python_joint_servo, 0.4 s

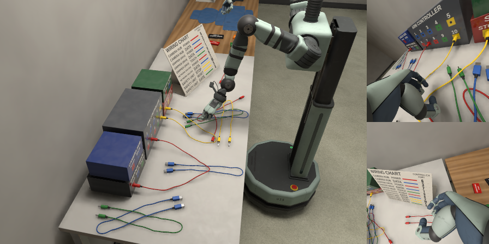R joints 165 29 -20 97 -21 -52 44, 480 -311 1157, -11 84 -53, 65 -35 -68, 14, tips 14 20 90, 14 58 91, 5 37 62, -8 34 56. L joints 120 3 -5 113 25 21 66, 490 345 865, 18 -8 -98, -46 -89 -1, 15, tips 14 -20 90, 14 -59 91, 6 -36 62, -8 -34 55. Torso joints 763. Base. Camera 339 1552 1867, 17 -74 -65, -98 -21 -1
right.servo_j([2.872, 0.513, -0.355, 1.701, -0.370, -0.905, 0.776])
right.gripper.move(0.014)
right.move_thumb(0.014, 0.020, 0.090)
right.move_index(0.014, 0.058, 0.091)
right.move_middle(0.005, 0.037, 0.062)
right.move_ring(-0.008, 0.034, 0.056)
left.servo_j([2.086, 0.050, -0.088, 1.964, 0.428, 0.366, 1.146])
left.gripper.move(0.015)
left.move_thumb(0.014, -0.020, 0.090)
left.move_index(0.014, -0.059, 0.091)
left.move_middle(0.006, -0.036, 0.062)
left.move_ring(-0.008, -0.034, 0.055)
torso.move(0.763)
base.move(0.000, 0.000, 0.000)

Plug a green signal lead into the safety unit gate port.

right.move_index(0.014, 0.058, 0.092)
right.move_middle(0.006, 0.036, 0.063)
left.servo_j([2.076, 0.060, -0.095, 1.957, 0.421, 0.374, 1.137])
left.gripper.move(0.013)
left.move_thumb(0.014, -0.022, 0.090)
left.move_index(0.014, -0.057, 0.091)
